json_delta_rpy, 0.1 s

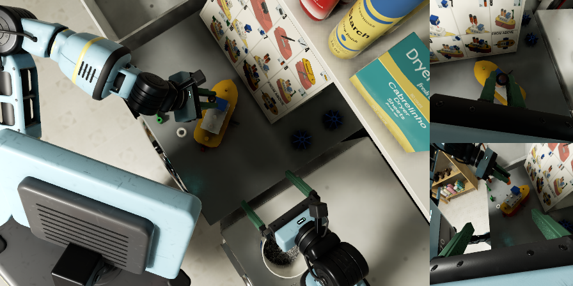R 458 -144 317, 5 80 -60, 97 -18 -17, 110. L 523 107 192, 53 -36 -77, -56 -83 1, 20. Base. Camera 405 -33 1069, 5 6 -100, 73 -69 0

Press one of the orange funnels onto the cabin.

{"left": {"position": {"x": -13.3, "y": -11.7, "z": -9.7}, "rotation": {"roll": 0.1, "pitch": -0.1, "yaw": -0.6}, "grip": 0.08}}
